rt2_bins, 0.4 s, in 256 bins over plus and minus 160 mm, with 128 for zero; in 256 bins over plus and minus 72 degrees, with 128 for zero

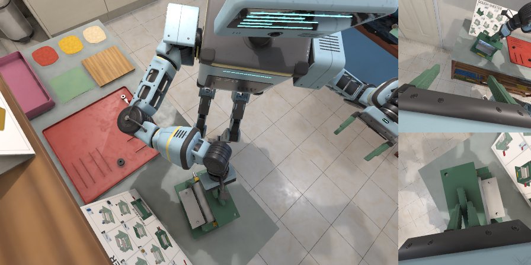R 548 -42 182, 35 20 -92, 48 -88 -1, 14. L 367 368 351, 58 -52 -62, -67 -75 1, 110. Base. Camera 664 -170 947, -41 4 -91, -10 99 9

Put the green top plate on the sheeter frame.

0 128 129 127 128 128 129 255 128 128 128 128 128 128 0 128 128 128
